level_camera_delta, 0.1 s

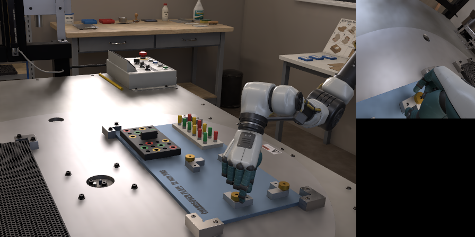R 171 489 902, 0 100 0, -40 0 -92, 20, tips 15 22 124, 15 72 125, 7 43 74, -10 40 66, -21 39 59. Base. Camera 533, 1 33 94, 100 -4 0

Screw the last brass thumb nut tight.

R488500505500500500501t500500500i500500500m500500500r500500500l500500499 B500500500
